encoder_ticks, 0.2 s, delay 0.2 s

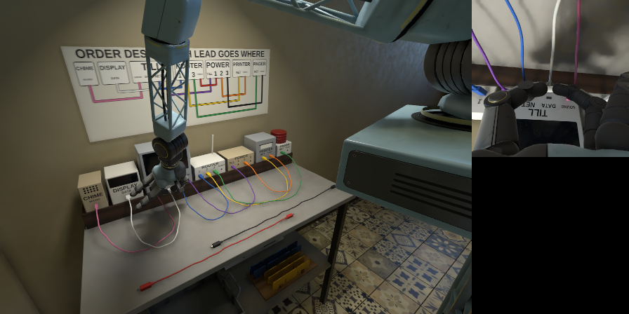R joints -37 66 -20 97 14 -3 -62, 802 228 897, 47 -9 -88, 16 99 -1, 8, tips 0 -17 159, 30 125 157, 0 14 161, -30 127 155. Torso joints 733. Base. Camera 67 530 1366, 68 -62 -40, -68 -73 -2
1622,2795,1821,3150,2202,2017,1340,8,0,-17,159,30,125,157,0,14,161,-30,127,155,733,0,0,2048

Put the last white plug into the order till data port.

1640,2801,1822,3116,2191,2040,1336,0,0,2,147,30,128,154,0,-16,140,-30,127,155,733,0,0,2048
